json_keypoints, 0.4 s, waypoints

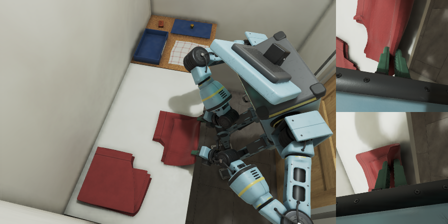R 364 -13 66, 41 -48 -77, -73 32 -60, 10. L 444 169 68, 47 -47 -74, -70 31 -64, 12. Base. Camera 651 503 1059, -10 -51 -85, -98 19 0
{"right": {"points": [314.6, 45.1, 159.0, 375.2, -17.9, 75.4, 353.2, -8.1, 57.5]}, "left": {"points": [388.1, 226.3, 157.4, 433.3, 174.3, 58.0, 455.5, 164.4, 78.2]}, "base": [0.0, 0.0, 0.000]}

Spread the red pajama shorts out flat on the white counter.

{"right": {"points": [332.6, 38.9, 189.3, 388.0, -21.5, 100.7, 368.6, -13.1, 86.5]}, "left": {"points": [405.4, 219.5, 190.1, 447.2, 169.4, 88.5, 466.8, 161.0, 104.1]}, "base": [-0.1, 0.0, 0.000]}
